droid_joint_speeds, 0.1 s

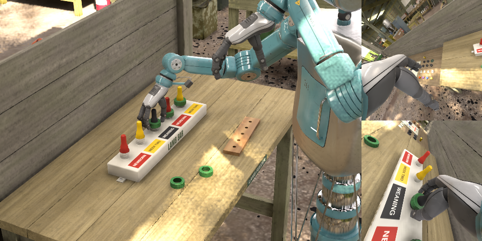R joints 32 36 -10 82 51 -70 -22, 556 -361 75, 0 -1 -100, 91 42 -1, 52, tips 15 13 124, 24 80 125, 6 80 125. L joints 115 45 -54 100 81 -114 49, 458 250 530, 0 0 -100, -100 0 0, 96, tips 15 12 123, 21 -106 124, 4 -106 125. Torso joints 333. Base. Camera 885 1429 1087, -20 -85 -48, -97 24 -2

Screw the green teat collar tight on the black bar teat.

[0.89, -0.07, -0.41, -1.39, 1.02, -0.79, -2.60, 0.46, 0.000, 0.000, 0.000, 0.000, 0.000, 0.000, 0.000, 0.000, 0.000, 0.00, 0.00, 0.00, 0.01, 0.00, 0.00, 0.01, 0.00, 0.000, 0.000, 0.000, 0.000, 0.000, 0.000, 0.000, 0.000, 0.000, 0.000, 0.000, 0.000, 0.00]
